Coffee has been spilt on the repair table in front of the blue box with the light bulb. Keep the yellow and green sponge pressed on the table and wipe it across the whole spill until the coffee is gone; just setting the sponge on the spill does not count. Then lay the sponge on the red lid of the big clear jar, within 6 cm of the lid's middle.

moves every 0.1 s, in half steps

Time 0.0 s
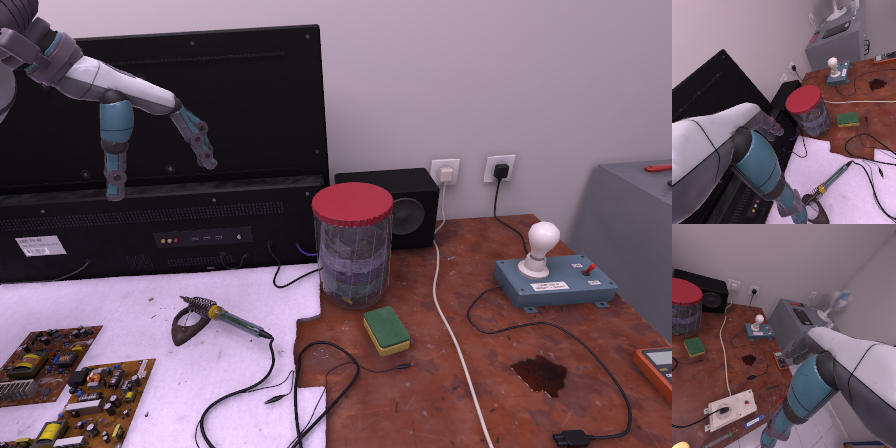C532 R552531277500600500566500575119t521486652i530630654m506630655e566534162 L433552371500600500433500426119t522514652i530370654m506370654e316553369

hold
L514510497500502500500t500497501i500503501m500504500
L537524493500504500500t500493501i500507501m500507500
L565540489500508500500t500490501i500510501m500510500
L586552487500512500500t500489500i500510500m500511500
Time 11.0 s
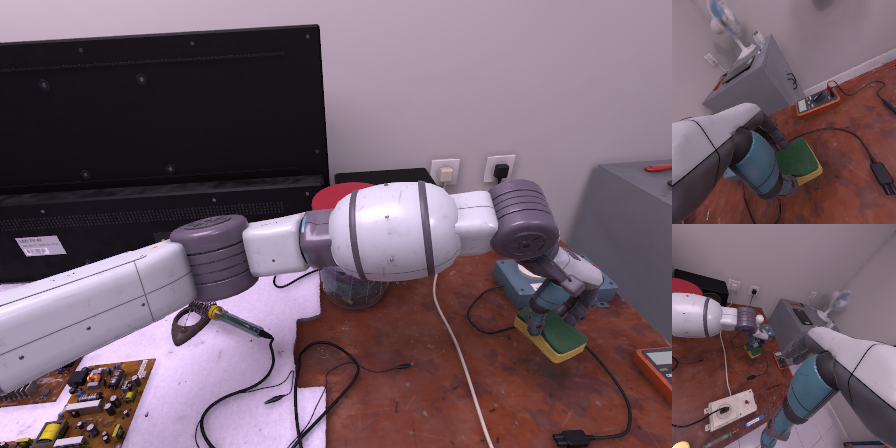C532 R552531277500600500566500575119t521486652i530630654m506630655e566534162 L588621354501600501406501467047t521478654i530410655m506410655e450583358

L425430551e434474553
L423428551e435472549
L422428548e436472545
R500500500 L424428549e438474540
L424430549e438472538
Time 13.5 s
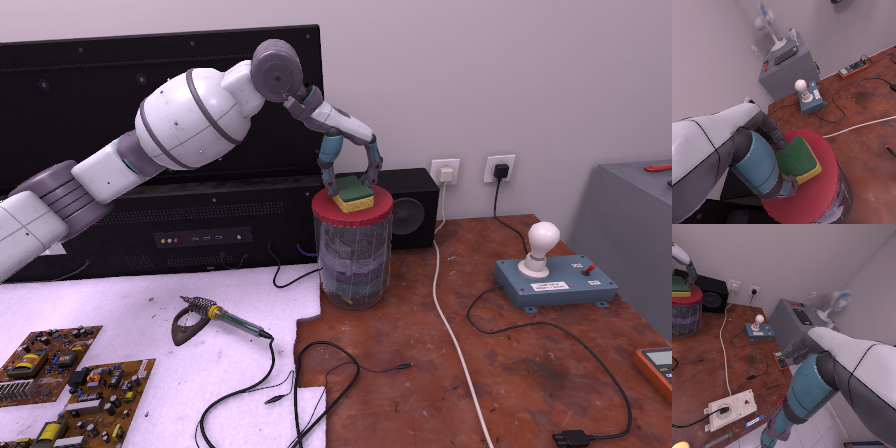C532 R552531277500600500566500575119t521486652i530630654m506630655e566534162 L504578408500600500406500467048t521478654i530410655m506409655e376570386

hold
hold
hold
Lt500499500i500499500m500499500
Lt500506500i500491500m500491500
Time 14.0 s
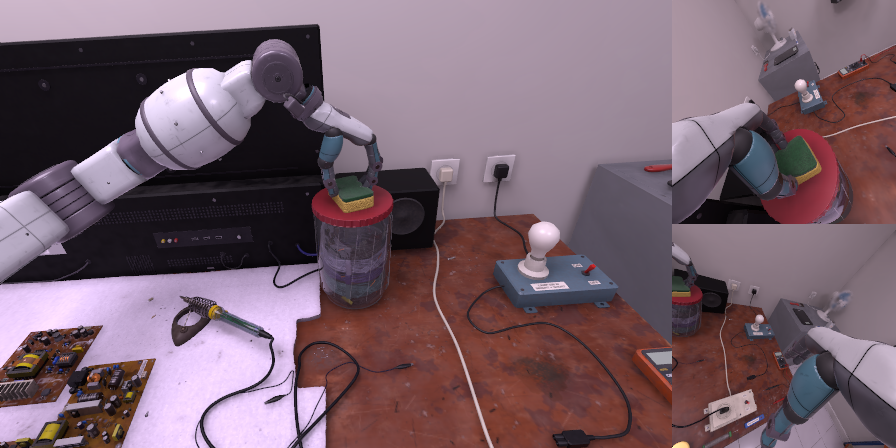C532 R552531277500600500566500575119t521486652i530630654m506630655e566534162 L504578408500600500406500467050t521479654i530408655m506408655e376570386

Lt500514500i500483500m500483500
Lt500514499i500483499m500483499
Lt500512499
Lt500505500i500495500m500496500
Li500499500
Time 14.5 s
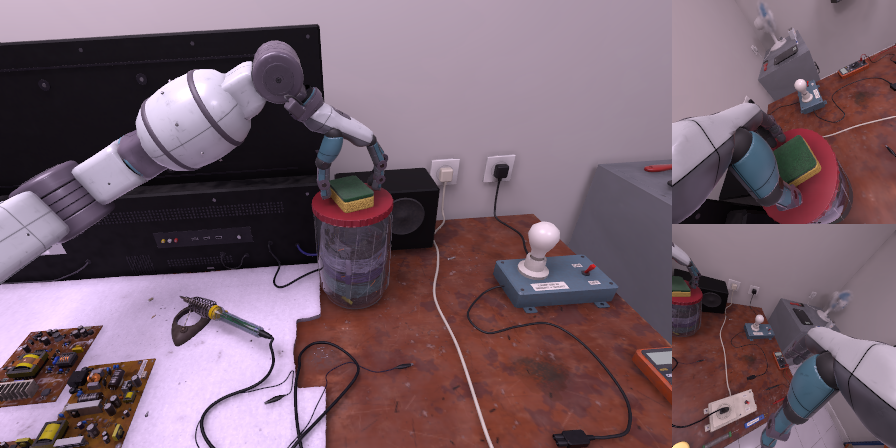C532 R552531277500600500566500575119t521486652i530630654m506630655e566534162 L504579408500600500406500467085t521495653i530389655m506390654e376570386

hold
L500488500t500499500
L500470500
L496444493
L485424484
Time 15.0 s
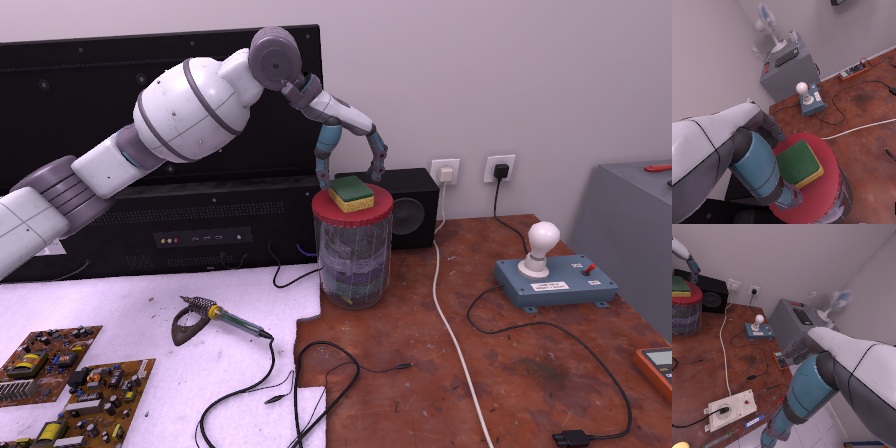C532 R552531277500600500566500575119t521486652i530630654m506630655e566534162 L504574408500600500406500467084t521494654i530390654m506390655e377568386

L469424466e480464501
L450440445
L437460433
L432472429
L443480438
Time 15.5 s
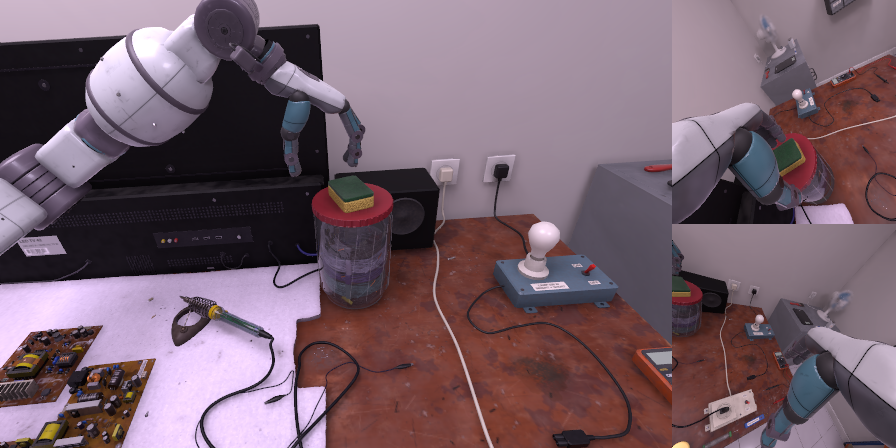C532 R552531277500600500566500575119t521486652i530630654m506630655e566534162 L492560395501600501406501467084t521494654i530390654m506390655e368562386

L457486452
L474492473
hold
L497500497
hold
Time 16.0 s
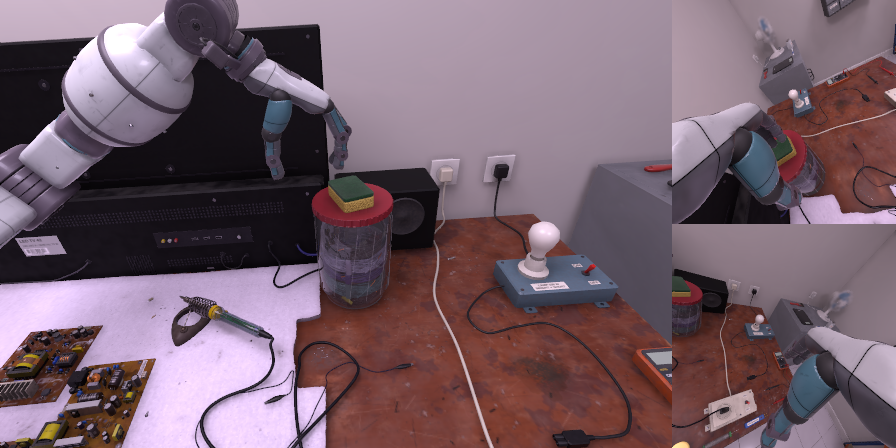C532 R552531277500600500566500575119t521486652i530630654m506630655e566534162 L486558388500600500406500467084t521494654i530390654m506390655e363562385

hold
L500500500
hold
hold
hold
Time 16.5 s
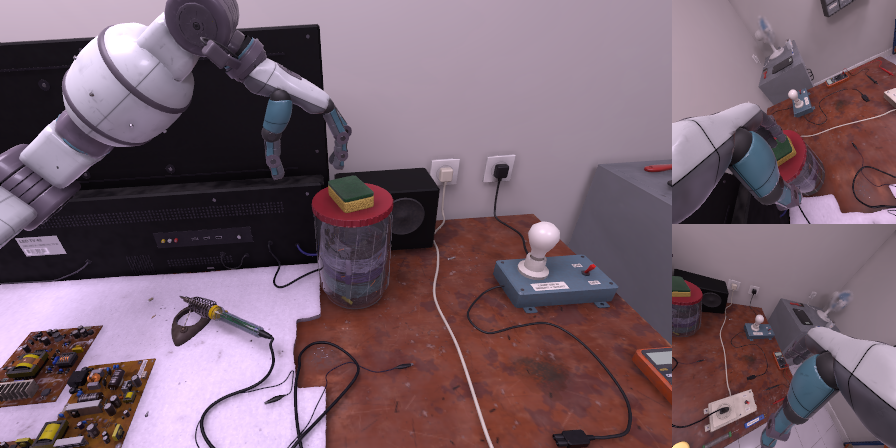C532 R552531277500600500566500575119t521486652i530630654m506630655e566534162 L486558388500600500406500467084t521494654i530390654m506390655e363562385

hold
hold
hold
hold
hold
